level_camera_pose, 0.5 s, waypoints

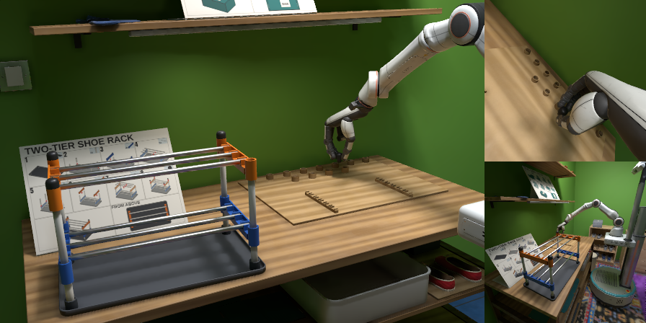R 325 505 1712, 0 100 1, -67 -1 75, 18, tips 21 45 177, 34 84 179, 8 84 177, -15 61 81, -31 59 73. Base. Camera 602, -1 29 96, 100 4 0
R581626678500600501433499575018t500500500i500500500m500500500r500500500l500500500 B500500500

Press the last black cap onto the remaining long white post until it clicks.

R567616650500600500427500569003t502508498i499494498m500498500r499500499l500501499
